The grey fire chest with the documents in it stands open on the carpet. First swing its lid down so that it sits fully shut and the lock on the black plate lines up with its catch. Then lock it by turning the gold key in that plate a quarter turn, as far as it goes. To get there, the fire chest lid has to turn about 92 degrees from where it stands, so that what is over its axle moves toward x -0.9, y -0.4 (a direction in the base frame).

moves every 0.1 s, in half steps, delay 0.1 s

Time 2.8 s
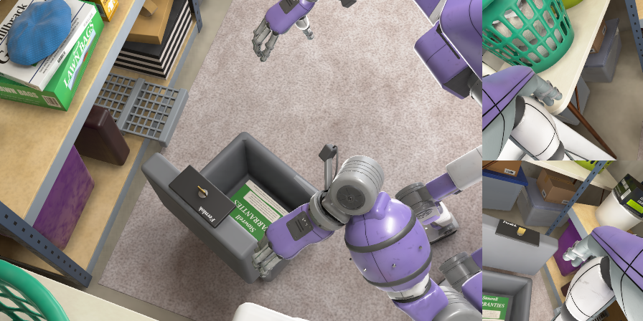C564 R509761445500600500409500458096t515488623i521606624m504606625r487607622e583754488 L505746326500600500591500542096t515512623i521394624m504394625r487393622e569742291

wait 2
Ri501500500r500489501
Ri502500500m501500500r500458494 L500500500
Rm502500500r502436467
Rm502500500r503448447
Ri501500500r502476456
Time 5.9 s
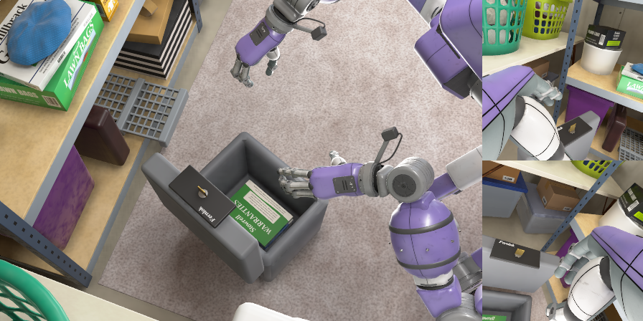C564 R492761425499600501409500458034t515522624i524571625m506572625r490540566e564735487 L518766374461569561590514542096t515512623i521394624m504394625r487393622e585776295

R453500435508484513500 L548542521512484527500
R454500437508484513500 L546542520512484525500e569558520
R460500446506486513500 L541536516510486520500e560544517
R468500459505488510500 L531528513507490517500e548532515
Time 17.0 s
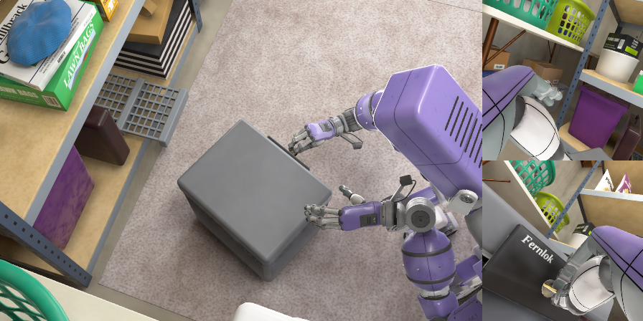C564 R516905450420548464457412479000t514536625i520551624m503552624r490543556e596841456 L531829379435548559575530558096t515512623i521394624m504394625r487393622e601853304

R501506503t503540479i500487494 L500500500
R501506503
R501506503501500498500
R501506503i498489495
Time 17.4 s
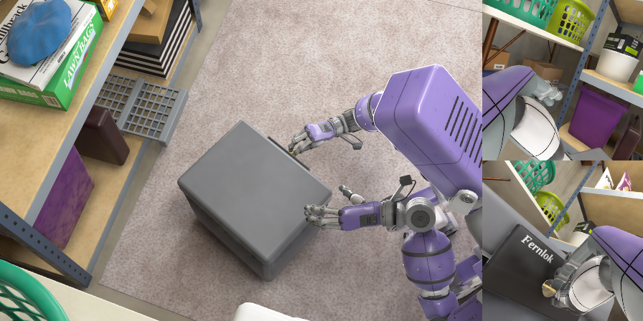C564 R516906450421548463456412480000t513536625i523550624m503552624r490543556e594843455 L531829379435548559575530558096t515512623i521394624m504394625r487393622e601853304

R501506503
hold
R501506503501500496500
hold
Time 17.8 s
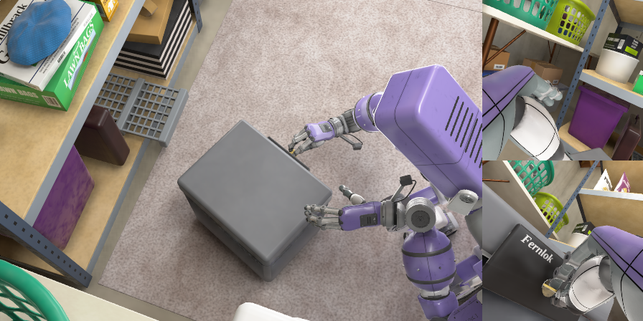C564 R516906450420547463457412480000t514537625i524551624m503552624r490543556e593843454 L531829379435548559575530558096t515512623i521394624m504394625r487393622e601853304

hold
R501504503514492503500
R501502503526484509500
R501502503531482513500
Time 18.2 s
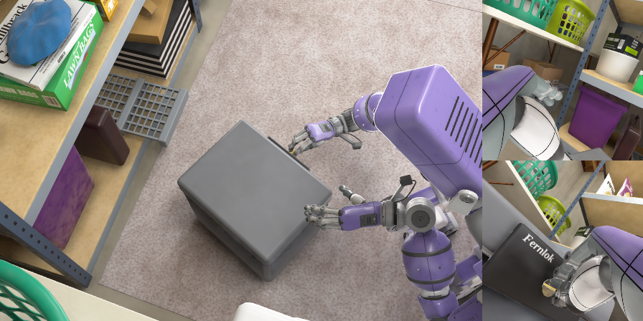C564 R516906450420547462462412471000t515537625i525552625m503552624r490543556e590843455 L531829379435548559575530558096t515512623i521394624m504394625r487393622e601853304

R502502501533482516500t501540478i495486493m502488494
R502502501533482516500
R500502500533484516500t499540478i496483492m501491495
R499502502533486516500m499491496
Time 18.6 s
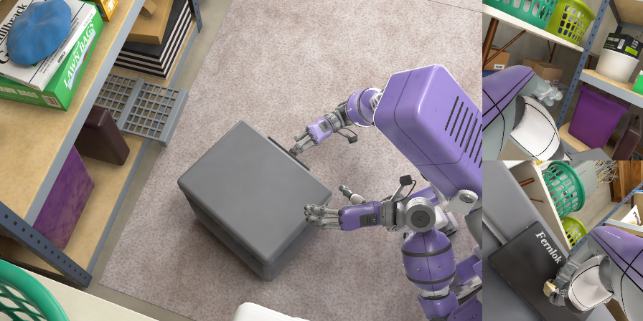C564 R516906450418544463479417449000t517537625i520553625m507551624r490543556e584843455 L531829379435548559575530558096t515512623i521394624m504394625r487393622e601853304

R499502502535486516500
R499502502534486518500
R499502502534486518500t496539478i500481492
R499502502534486518500
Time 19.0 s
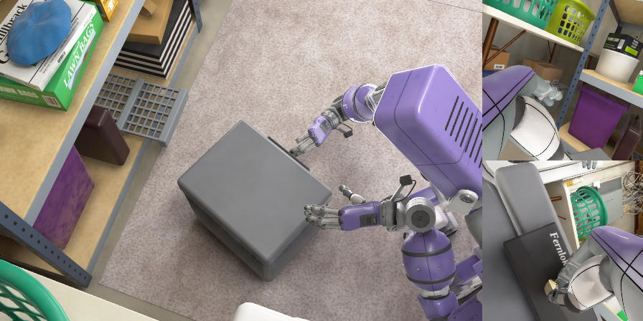C564 R516906450416541464494427432000t519538625i519555625m506549624r490543556e581842456 L531829379435548559575530558096t515512623i521394624m504394625r487393622e601853304

R501504498535486516500t492539478m500497499
R501508496535486516500t489540477i494480491m500499500
R501508498536488517500i491482492
R500508500535488516500
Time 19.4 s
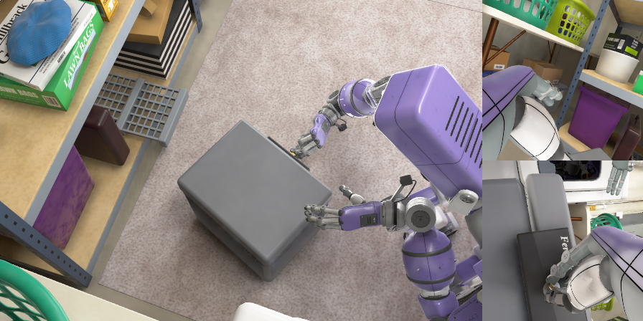C564 R516905450414536464511444418001t521536625i529555626m506549623r490543556e580841459 L531829379435548559575530558096t515512623i521394624m504394625r487393622e601853304

R497504501536488517500m500494498
R497502501535488516500
R497502501536488517500i495480491m499492496
R497502501536488517500
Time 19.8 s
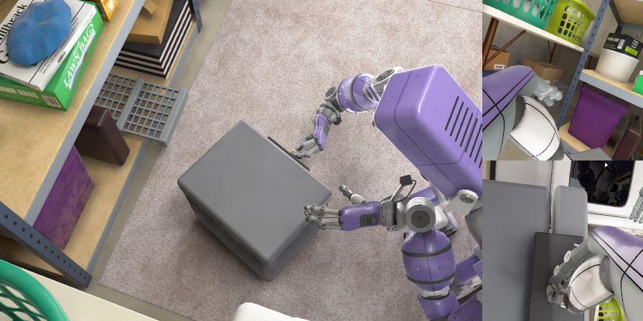C564 R517906450412532464526470408002t519538625i522556626m507552625r490543556e583837463 L531829379435548559575530558096t515512623i521394624m504394625r487393622e601853304

R496500501536488517500
R496498501535488516500t493538478i503479490m500490496
R496496501535488516500
R496496501535488514500
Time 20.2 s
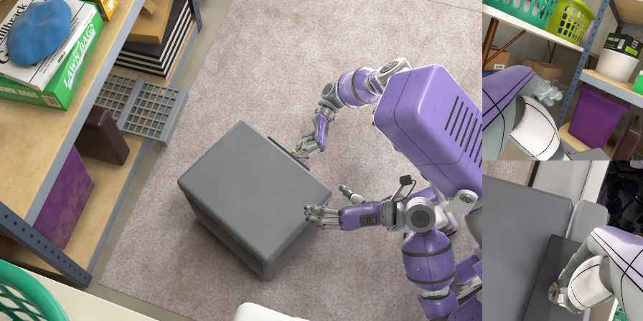C564 R517906450412529463538496408000t520539624i519555626m506552625r490543556e586832467 L531829379435548559575530558096t515512623i521394624m504394625r487393622e601853304

R496498499535490514500i500480490m500491496
R496500499536490513500
R496498499537490511500t491538478i499482491m499492496
R496498499539490509500
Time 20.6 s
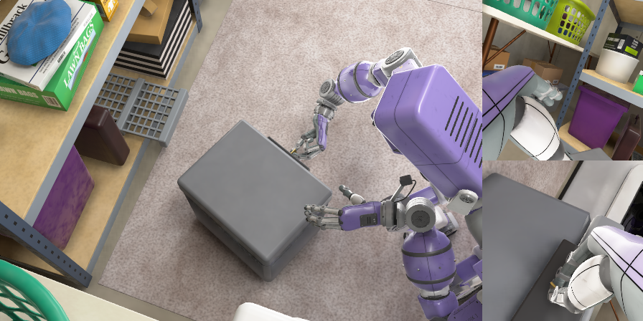C564 R517906450413530461546523414000t519539624i520554625m507552625r490543556e589826472 L531829379435548559575530558096t515512623i521394624m504394625r487393622e601853304

R496498499540490508500
R495494496538490507500i501479490m500490495
R496494494537492504500t492536479i502477489
R496496494533496503500i500479490
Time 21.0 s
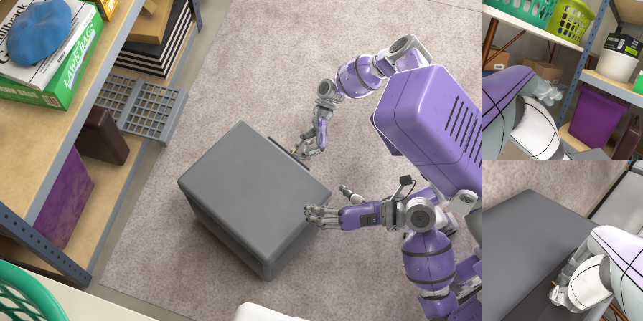C564 R517906449414535462551546428000t519540624i523555625m507552625r490543556e591819477 L531829379435548559575530558096t515512623i521394624m504394625r487393622e601853304

R497498497527498503500i498484493m498492496
R496498499516500502500
Ri496485494m499494498
hold
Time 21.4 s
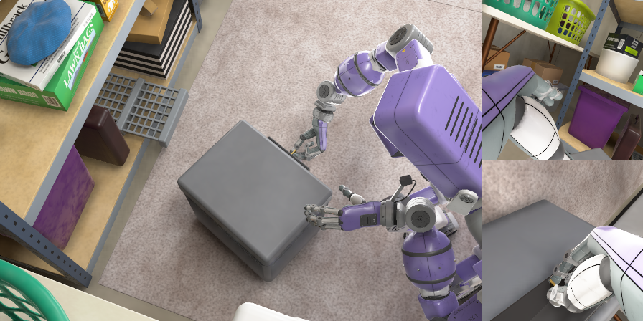C564 R517906449415539465553554435000t521540624i526556626m506549624r490543556e590814479 L531829379435548559575530558096t515512623i521394624m504394625r487393622e601853304

hold
R501500498500500500500i496480492m499494497
hold
Ri496482492
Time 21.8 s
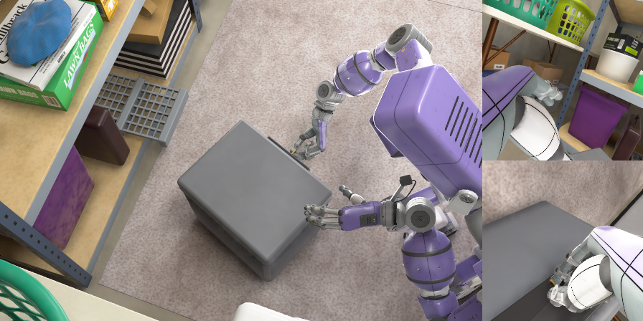C564 R517906449416540463554554435000t521540624i528557626m506549624r490543556e590814479 L531829379435548559575530558096t515512623i521394624m504394625r487393622e601853304

Ri493484494m500497498
Rt492534480i491485494m500490495
Ri492483493m500488494
Ri493480492
Rt498530484i493482493m499488495
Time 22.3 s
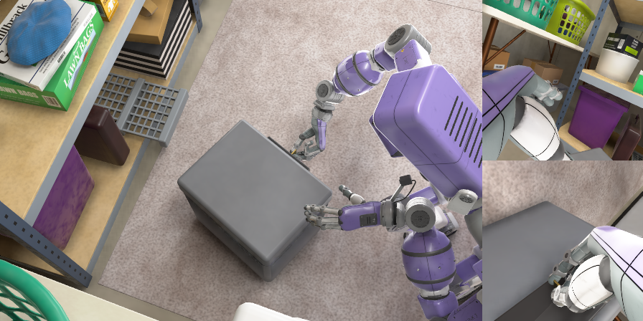C564 R516907450415540464553555435000t517542623i528558627m507555626r490543556e590815479 L531829380435548559575530558096t515512623i521394624m504394625r487393622e601853304

R503494492497502497500t496514494i496492498m499495498
R500494494494504494500t499500500i499501500m499500500
R498494493491504490500t500499500i501501500m500501500
R498494495488504487500t499498500i500501500m500502500
R500496500484502484500t499499499i499501499m500504500
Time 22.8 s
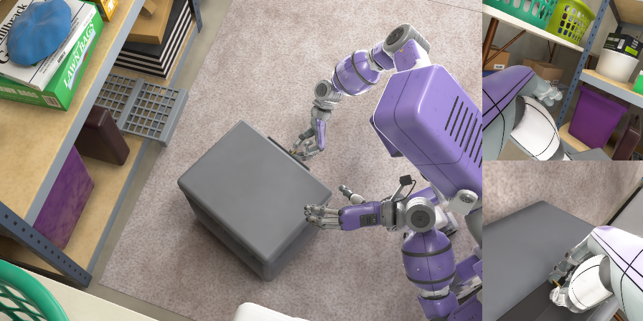C564 R516906450417541464554551433003t517540624i528561628m506555626r490543556e588814479 L531829379435548559575530558096t515512623i521394624m504394625r487393622e601853304

R501496503484500484500t499497499i499503499m500505500
R504494506489500488500t498490500i499509499m500509500r500498504
R507490509493500491500t498482500i498511498m500513499r500497506
R517480517494500494500t499481501i498512499m501516499r500498508
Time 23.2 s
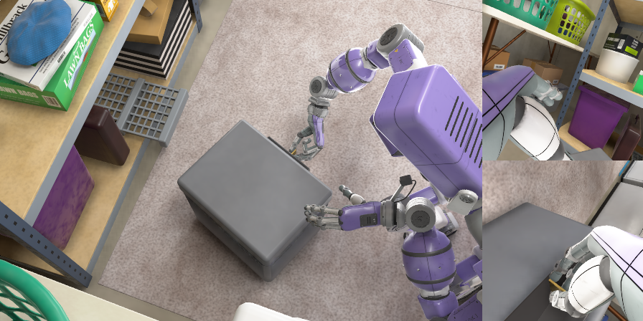C564 R517905450421546460559537428017t516533624i527567626m506563626r490542558e584814480 L531829379435548559575530558096t515512623i521394624m504394625r487393622e601853304

R527468524494500494500i498509499m501513499
R539456528494500494500r500500504
R544450530494500494500i499502500
R544452530493500495500
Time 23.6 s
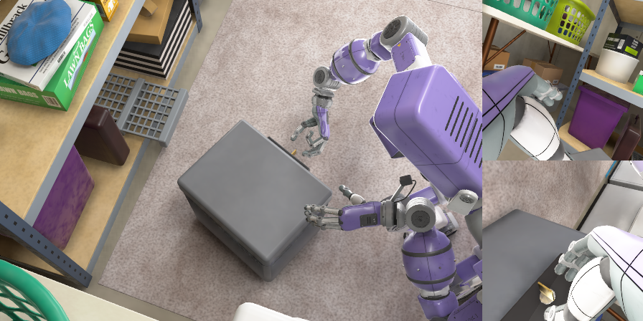C564 R522899454423548458560532427044t515517624i525577625m507577625r490540565e587808482 L531829379435548559575530558096t515512623i521394624m504394625r487393622e601853304

R536462523495500496500
R521478514
R508492507
hold
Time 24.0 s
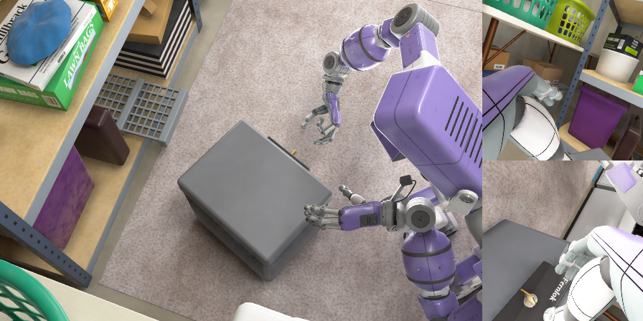C564 R530891459425549456561527426046t515517624i524577625m507578625r490540566e592800484 L531829379435548559575530558096t515512623i521394624m504394625r487393622e601853304

R500500500
hold
hold
hold
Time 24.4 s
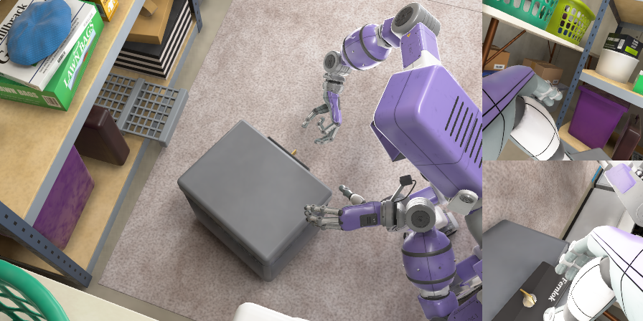C564 R530891459425549456561527426046t515517624i524577625m507578625r490540566e592800484 L531829379435548559575530558096t515512623i521394624m504394625r487393622e601853304

hold
hold
hold
hold
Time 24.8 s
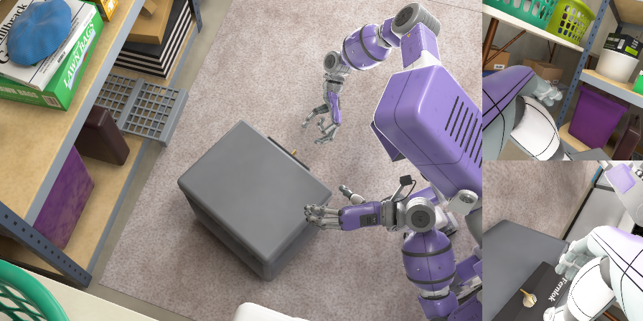C564 R530891459425549456561527426046t515517624i524577625m507578625r490540566e592800484 L531829379435548559575530558096t515512623i521394624m504394625r487393622e601853304

done
